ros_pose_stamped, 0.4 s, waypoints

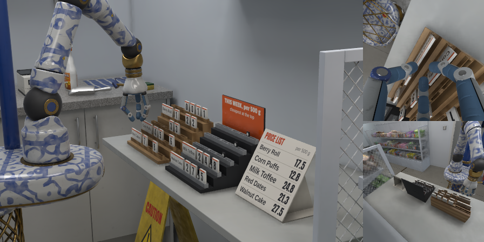R 366 278 114, 5 1 -100, 96 28 5, 22, tips 0 -20 146, 16 9 146, -16 10 146. Base. Camera 193 -1664 571, 16 96 -24, 98 -17 -2
pose: {position: {x: 0.3657, y: 0.2780, z: 0.1137}, orientation: {x: 0.601, y: 0.799, z: 0.019, w: 0.015}}
gripper: {position: 0.0223}
thumb: {thumb_x: 0.0000, thumb_y: -0.0195, thumb_z: 0.1461}
index: {index_x: 0.0164, index_y: 0.0094, index_z: 0.1462}
middle: {middle_x: -0.0163, middle_y: 0.0097, middle_z: 0.1465}
base: {forward: 0.0000, left: 0.0000, turn_left: 0.000}

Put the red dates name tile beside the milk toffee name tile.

pose: {position: {x: 0.3630, y: 0.2852, z: 0.1024}, orientation: {x: 0.603, y: 0.798, z: 0.014, w: 0.011}}
gripper: {position: 0.0219}
thumb: {thumb_x: 0.0000, thumb_y: -0.0191, thumb_z: 0.1464}
index: {index_x: 0.0165, index_y: 0.0094, index_z: 0.1462}
middle: {middle_x: -0.0158, middle_y: 0.0090, middle_z: 0.1458}
